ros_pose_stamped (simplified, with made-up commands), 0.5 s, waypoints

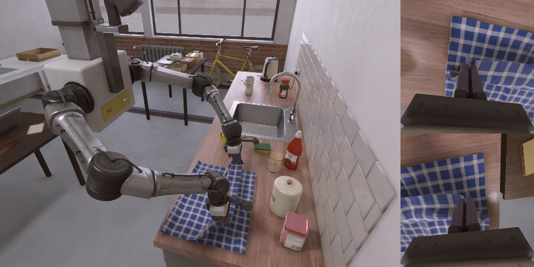R 647 -262 1019, 24 0 -97, 2 -100 1, 3. L 641 88 1019, 24 1 -97, 1 -100 0, 3. Camera 711 -781 1722, -24 81 -54, 96 28 -1
right_pose: {position: {x: 0.6468, y: -0.2618, z: 1.0191}, orientation: {x: 0.993, y: 0.011, z: 0.119, w: 0.003}}
right_gripper: {position: 0.0027}
left_pose: {position: {x: 0.6415, y: 0.0876, z: 1.0186}, orientation: {x: -0.993, y: -0.006, z: -0.119, w: 0.003}}
left_gripper: {position: 0.0027}

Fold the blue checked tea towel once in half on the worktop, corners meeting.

right_pose: {position: {x: 0.7052, y: -0.2618, z: 0.9499}, orientation: {x: 0.991, y: 0.010, z: 0.137, w: -0.001}}
right_gripper: {position: 0.0052}
left_pose: {position: {x: 0.7006, y: 0.0862, z: 0.9501}, orientation: {x: -0.990, y: -0.006, z: -0.140, w: 0.002}}
left_gripper: {position: 0.0054}
